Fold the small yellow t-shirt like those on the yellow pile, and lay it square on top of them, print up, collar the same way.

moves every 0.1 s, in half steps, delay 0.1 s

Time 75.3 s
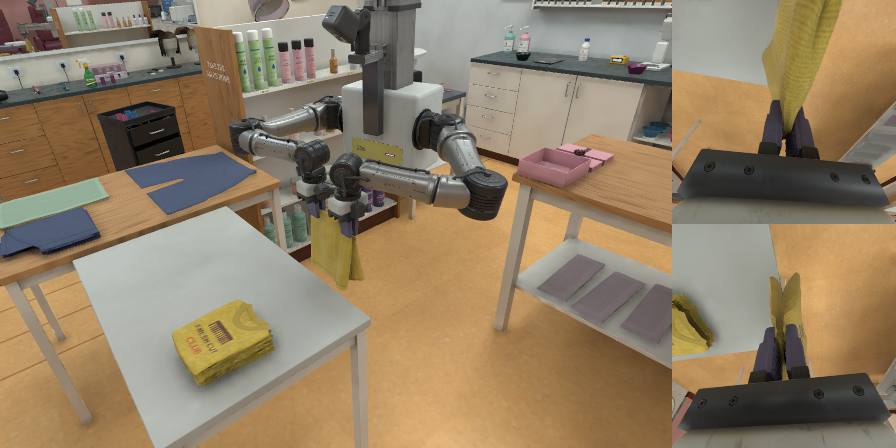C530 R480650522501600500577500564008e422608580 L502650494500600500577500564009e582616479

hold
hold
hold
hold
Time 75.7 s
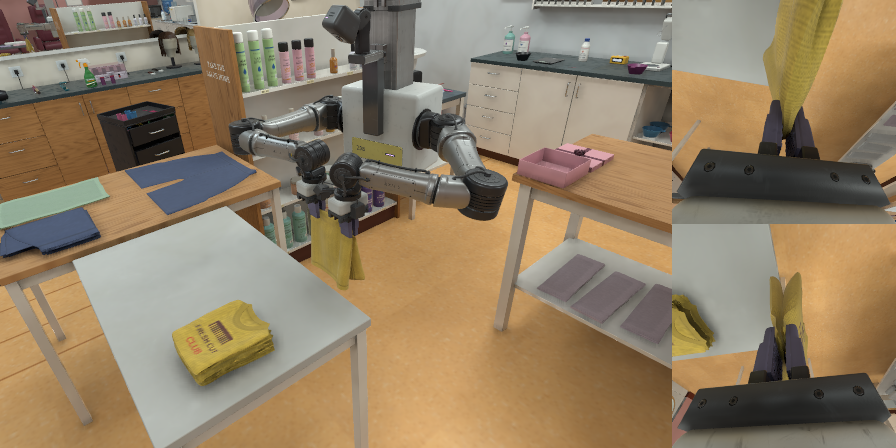C530 R480650522501600500577500564008e422608580 L502650494500600500577500564009e582616479

hold
hold
hold
hold
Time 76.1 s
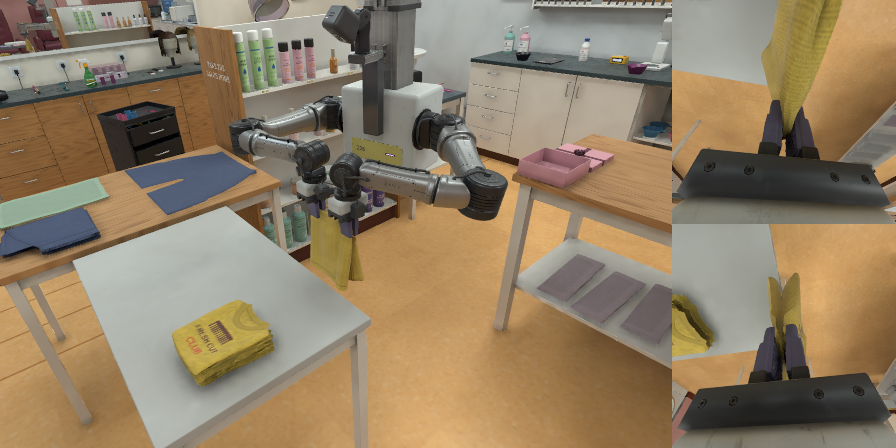C530 R480650522501600500577500564008e422608580 L502650494500600500577500564009e582616479

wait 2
R500500500500502500500
R497500501 L495500502500502500500 B500500502
R491500504500504500500 L488500505500504500500 B500500506
R484500510500506500500 L481500506500506500500 B500500511
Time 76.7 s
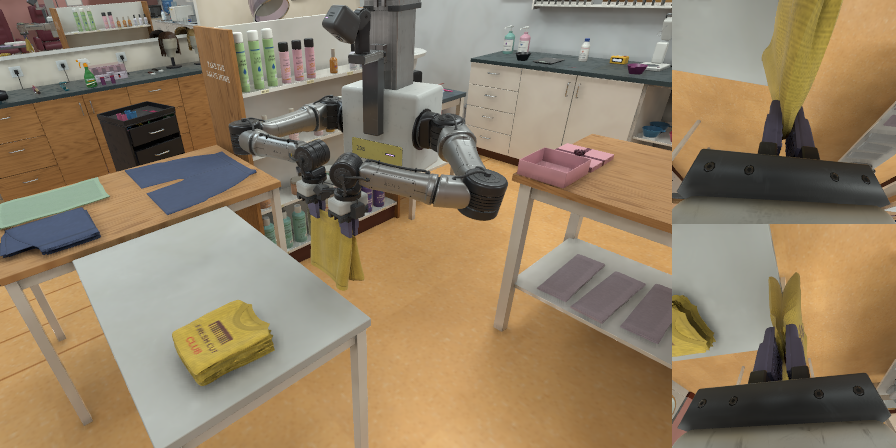C530 R480650522500600500577500563008e422608580 L502650495500600500577500563009e582616479

R479500514500508500500 L476500508500506500500 B500500515
R477500517500508500500 L469500511500508500500 B500500518
R474500518500508500500 L466500511500508500500 B500500520
R474500517502508501500 L466500511500508500500 B500500520
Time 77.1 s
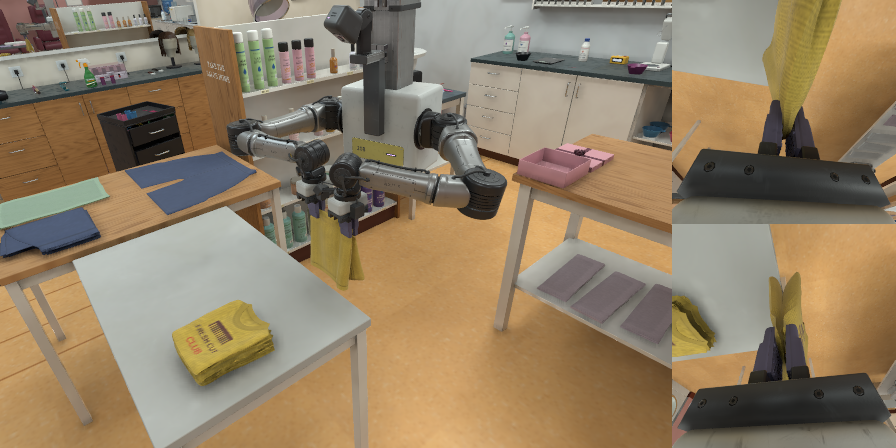C530 R479650522500600500578500563008e420608579 L502650495500600500577500563009e582616481

R476500516502508501500 L469500509500508500500 B500500519
R481498512500506500500 L476500509500508500500 B500500515
R485498509500506500500 L482500505 B500500511
L490500505 B500500506
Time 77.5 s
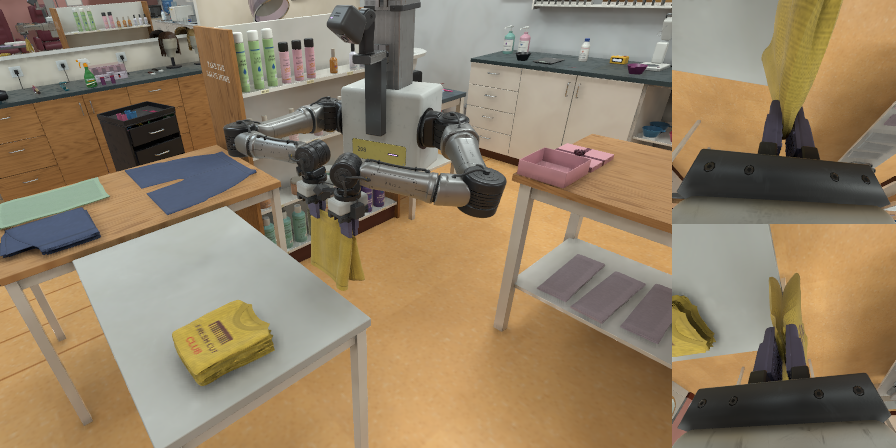C530 R480650522500600500577500563008e419609576 L502650494500600500577500563009e582617483

R498500503500502500500
hold
L500500500500502500500
hold
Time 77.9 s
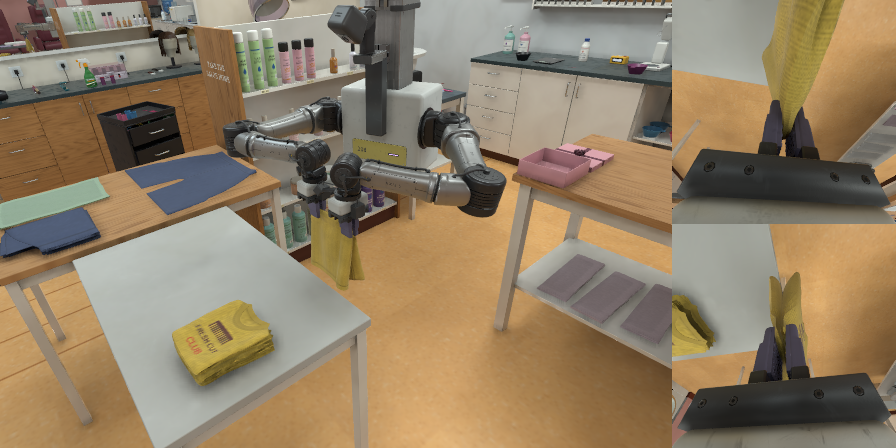C530 R480650522500600500577500563008e418609576 L502650495500600500577500564009e582617484

hold
hold
hold
R500510500e500510500 L500510500e500510500
R500526500e500526500 L500526500e500526500
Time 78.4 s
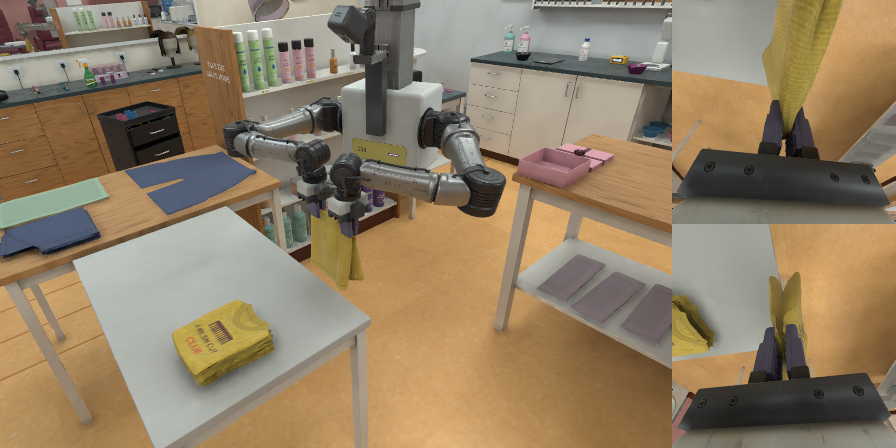C530 R480650522500600500577500563008e418609576 L502650495500600500578500563009e582617484

R500540500e500540500 L500540500e500540500
R502540501e500542500 L502540501e500542500
R500530500e500532500 L500530500e500532500
hold
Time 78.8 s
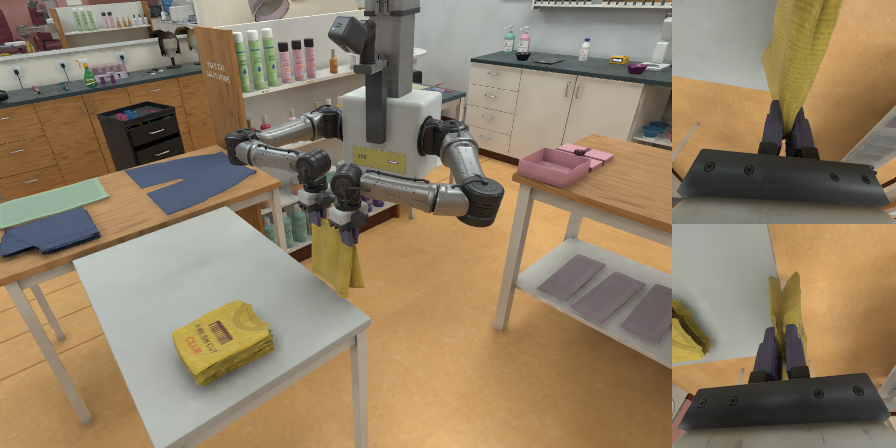C530 R480658522500600500577500563008e418615576 L502658495500600500578500563009e582623484

R498502499
hold
hold
hold
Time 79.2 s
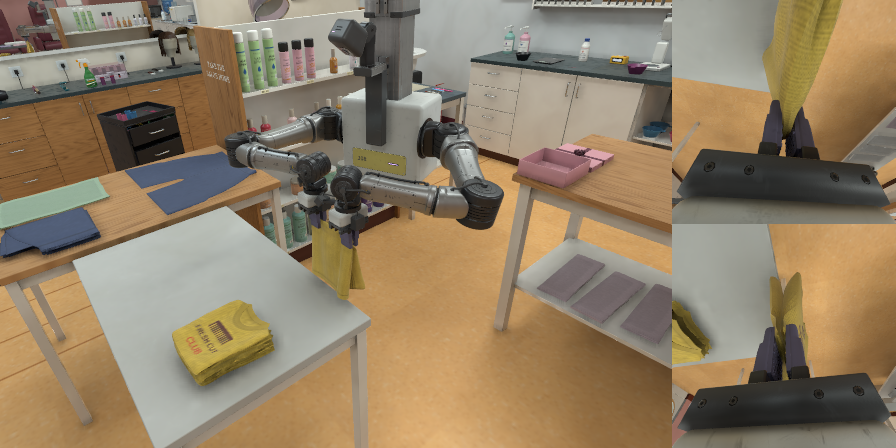C530 R480659522500600500577500563008e418617576 L502659495500600500577500563009e582625484

hold
hold
R498502499 L498502499
R491510492 L491512492
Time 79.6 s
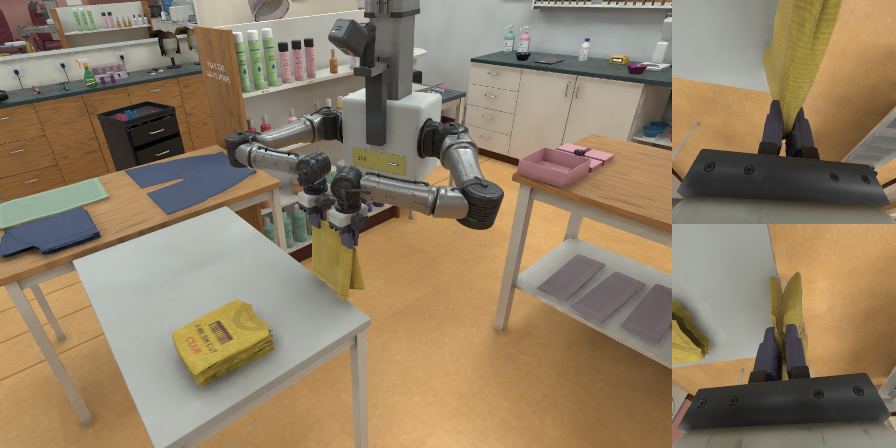C530 R480659522500600500577500563008e418617576 L502659495500600500578500563009e582625484

R479520484 L479520484
R473524480 L474524478
R471526478 L474526478
R474526478 L476528479
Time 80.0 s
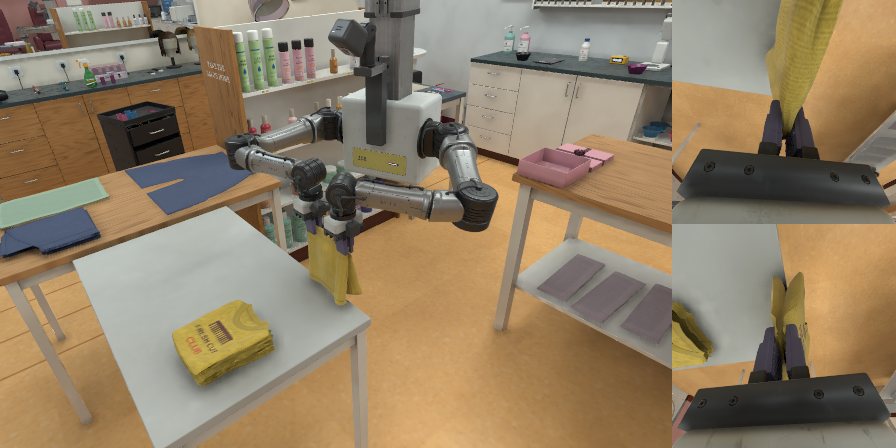C530 R476663519500600500577500563008e418619576 L498663491500600500578500563009e579627484

R476526479 L476528479
R476526479 L476526479
R474528481 L476526479
R476530479 L473528480
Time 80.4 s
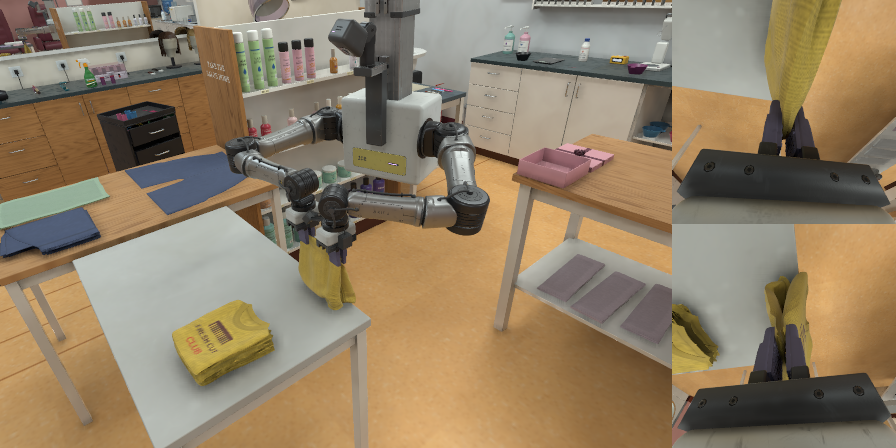C530 R470668514500600500577500563008e417622577 L493669487500600500578500563009e575630485

R476530479 L474530478
R474530478 L476530479
R473530480 L476530479
R473530480 L473532480
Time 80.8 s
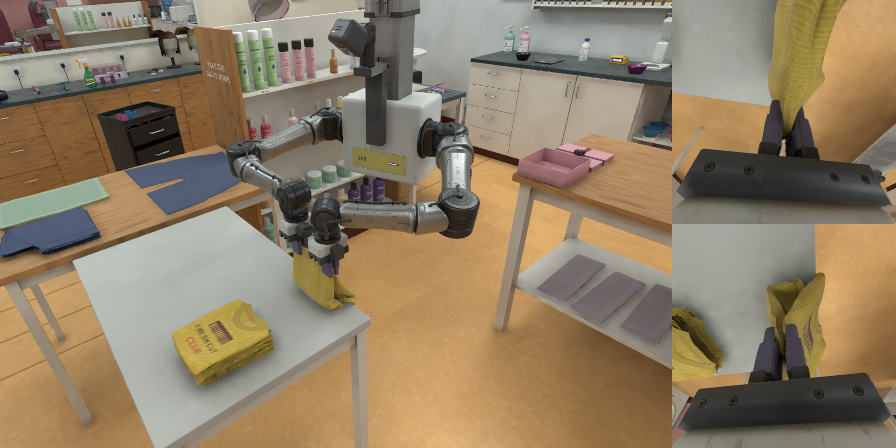C530 R465675510500600500577500563008e418626577 L488675482500600500577500563009e570632486

R476532479 L473532480
R476532479 L476532479
R476532479 L476532479
R474532481 L476532479
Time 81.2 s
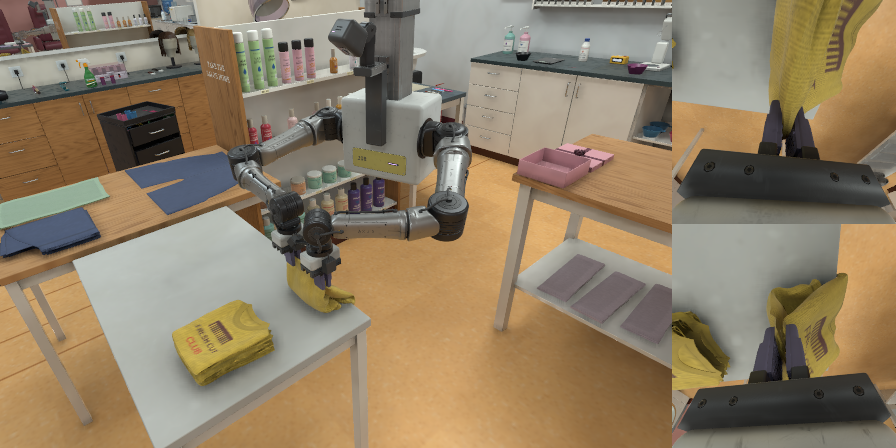C530 R460681506500600500577500563008e419629576 L482682478500600500577500563009e564635487

R474532481 L476530479
R476530482 L477530480
R479528481e508504491 L479530481
R479528481e508504491 L479528484
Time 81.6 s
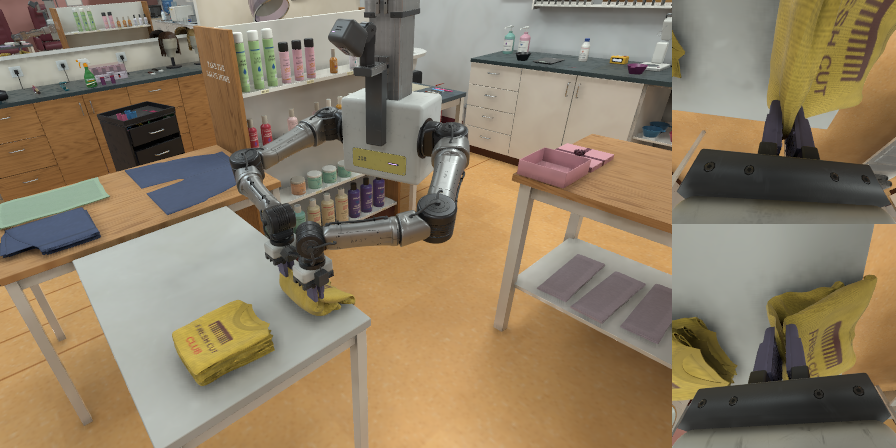C530 R455688502500600500577500563008e420633576 L477688474500600500578500563009e558638490

R478526483e508512496 L479526484
R479524484e509514494 L479524484
R479524484 L481524482
R479526484 L479526484
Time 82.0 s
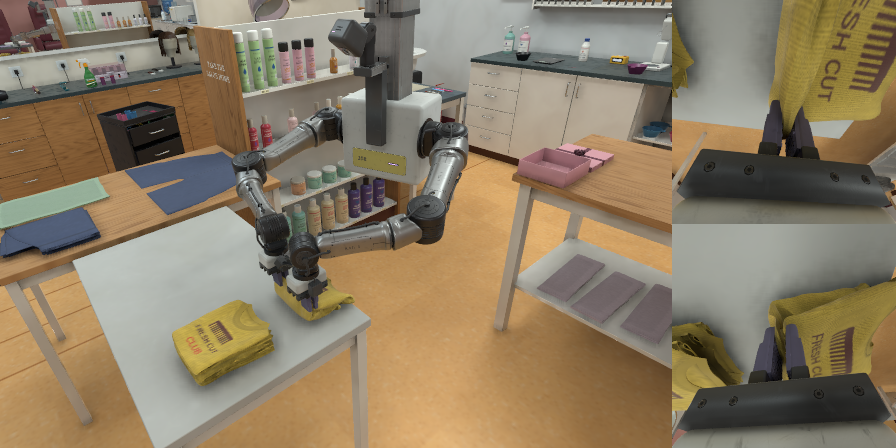C530 R450693498500600500577500563008e422635574 L473694471500600500578500563009e552640492

R481524485 L481524485
R483524486 L483524486
R483524486 L484524485
R483524486 L484524485
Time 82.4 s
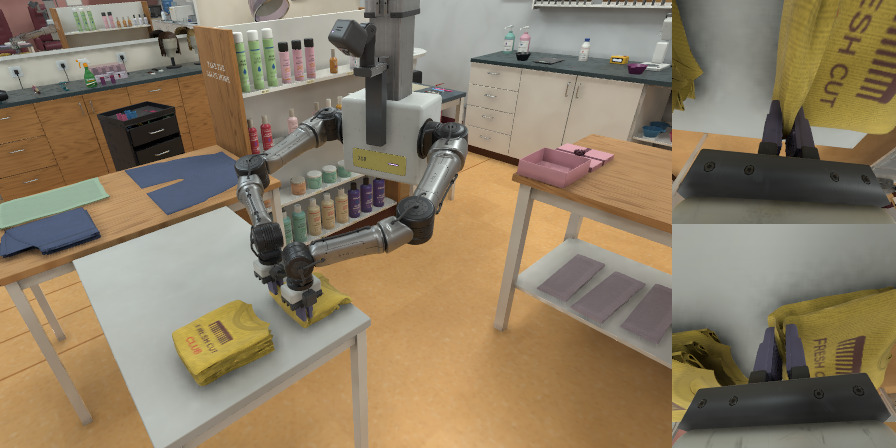C530 R447698495500600500577500563008e424637573 L469699468500600500578500563009e546642495

R484520487 L484520487
R491512492 L488512492
hold
hold
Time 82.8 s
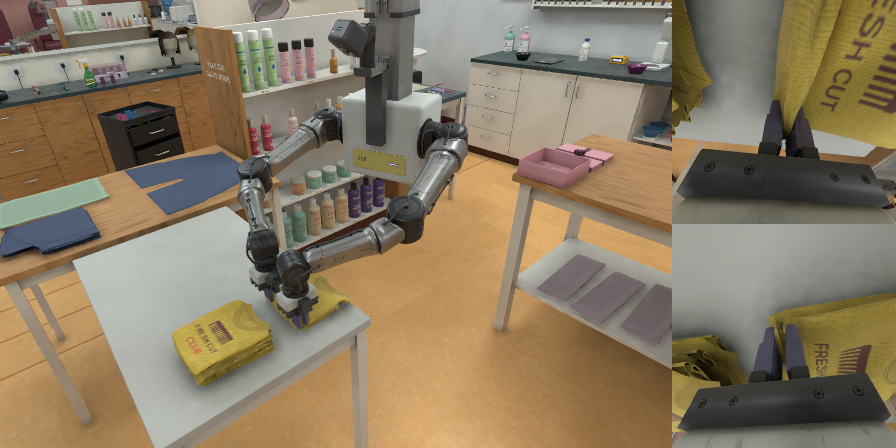C530 R444702493500600500577500563008e426639571 L467702465500600500577500563009e540643499

R500500500
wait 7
R500500500500500500515 L500500500500500500515
hold
hold
hold
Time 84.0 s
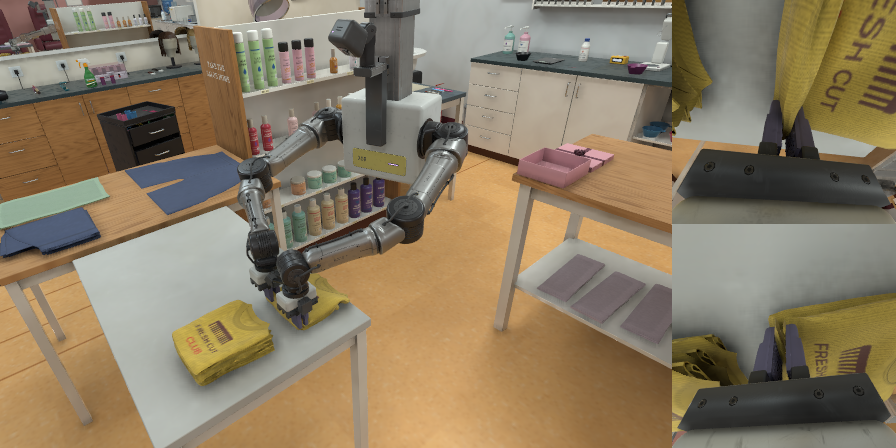C530 R444702493500600500577500564008e426639571 L467702465500600500577500563009e540643499

hold
hold
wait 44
R502500501501500498511 L502500501500500500508
R505498503506500492500 L504496501
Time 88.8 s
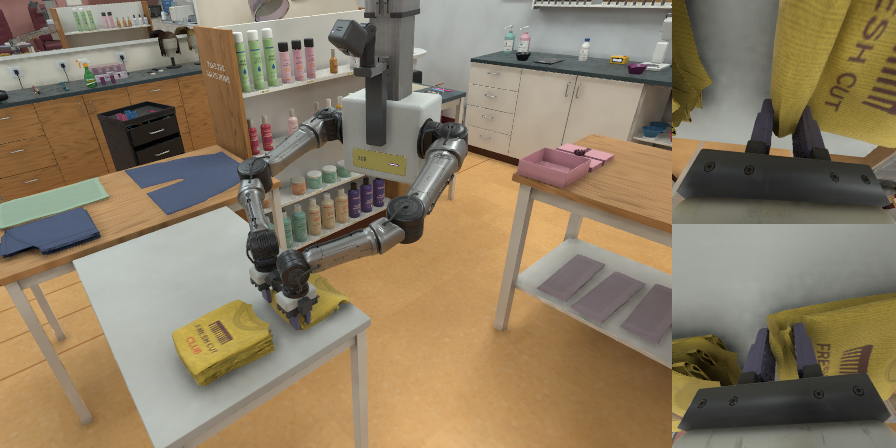C530 R444702493500600500577500563023e426639571 L467702465500600500578500563024e540643499

R508496506510500488522 L506494502500500500515
R510496507513500484500 L508492503
R512496508513500484533 L508492503500498500518
R511496509513500484500 L508492503
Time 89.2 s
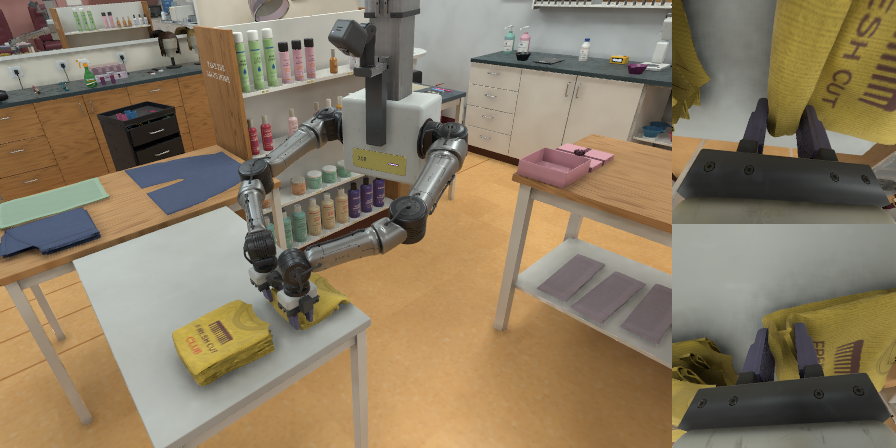C530 R445701494507600506577490563030e428640570 L468701466500600500578500563038e542643498

R511496505510500488500 L509492501499500502500
R512498493 L515488491498500503500e523488484
R517498482 L523484479497500505503
R520500477 L527482474497500505500
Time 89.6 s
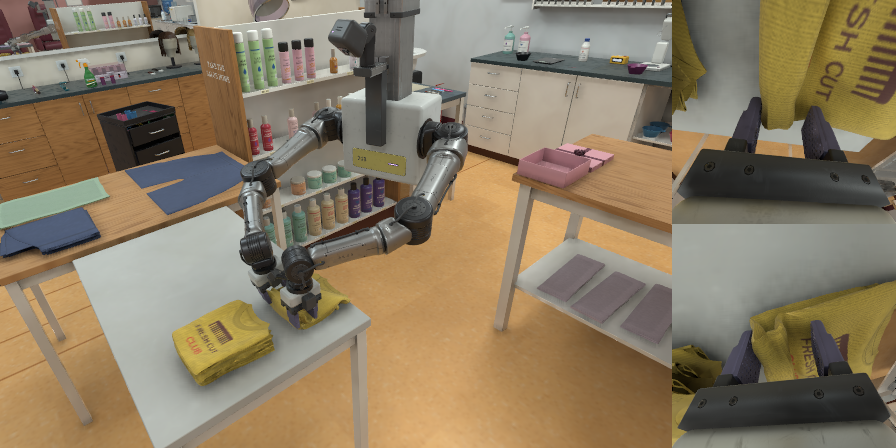C530 R448701495516598513576479562057e430641568 L470699466499600499577501564047e546642495

R517500478 L527484477497500505500
R516500479 L523482479497500505500
R515500481 L524482478497500505503
R516500479 L525482476495500504500
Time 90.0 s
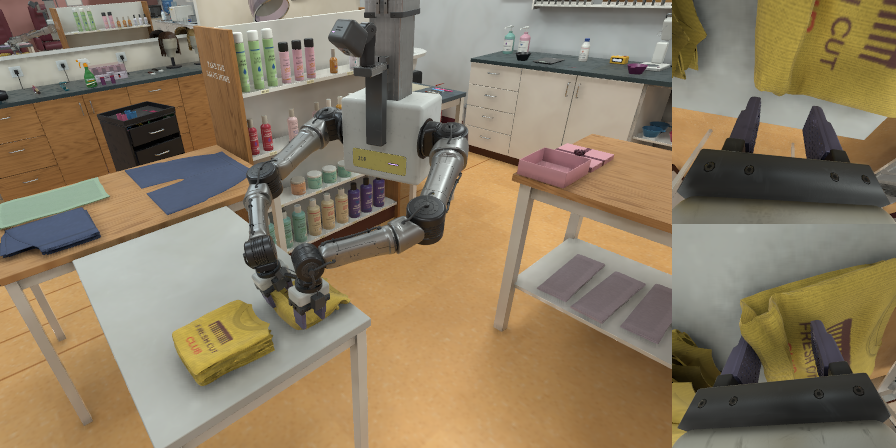C530 R451701490516598513576479562057e436641564 L475696461495600497577506564050e553640492

R519500479 L525482476495500504500
R519500479 L524484478497500505500
R516500479 L524484478497500505504
R516500479 L523482479497500505500
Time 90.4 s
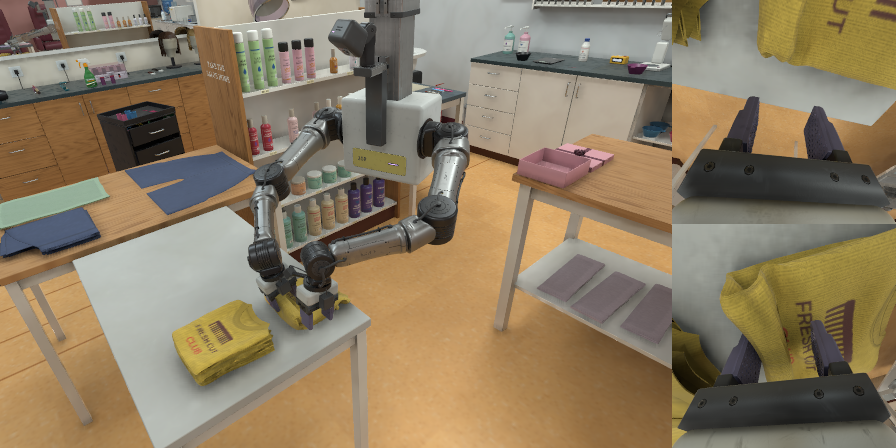C530 R455701486516598513576479562057e442641560 L480692456492599493577510563053e559639489

R514500483 L522484481497500505500
L512492489
R502500497
hold
